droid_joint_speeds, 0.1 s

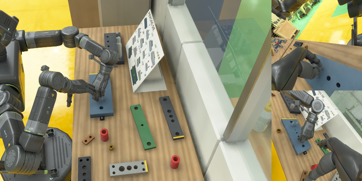R joints 119 77 -68 127 103 -88 29, 369 -270 223, 0 1 -100, 91 42 0, 96, tips 15 -12 123, 21 106 124, 4 106 125, -13 107 122, -28 104 102. L joints 98 -3 -83 58 125 -84 -75, 455 -141 66, -3 -6 -100, 71 70 -6, 1, tips 14 -38 124, 24 -51 125, 5 -58 125, -11 -43 56, -22 -42 51. Torso joints 198. Base. Camera 384 -1108 1163, 19 65 -74, 97 -26 1

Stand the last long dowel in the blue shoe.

[0.00, 0.00, 0.00, 0.00, 0.00, 0.00, 0.00, 0.00, 0.000, 0.000, 0.000, 0.000, 0.000, 0.000, 0.000, 0.000, 0.000, 0.000, 0.000, 0.000, 0.000, 0.000, 0.000, -0.04, 0.00, -0.01, 0.01, -0.03, 0.02, -0.02, 1.00, 0.000, 0.000, 0.000, 0.000, 0.000, 0.000, 0.000, 0.000, 0.000, 0.000, 0.000, 0.000, 0.000, 0.000, 0.000, 0.000, 0.000, 0.000, 0.00]
